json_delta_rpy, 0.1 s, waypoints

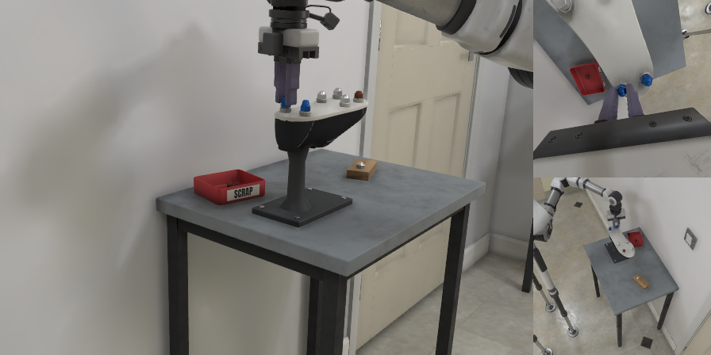R 650 -203 217, 0 -1 -100, -83 56 -1, 16. Base. Camera 369 862 392, 27 -92 -28, -96 -29 3

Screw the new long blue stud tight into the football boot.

{"arm": {"position": {"x": -1.2, "y": 0.6, "z": 0.2}, "rotation": {"roll": 0.1, "pitch": 0.0, "yaw": -18.0}, "grip": 0.09}, "base": {"forward": -0.1, "left": 0.1, "turn_left": 0.0}}
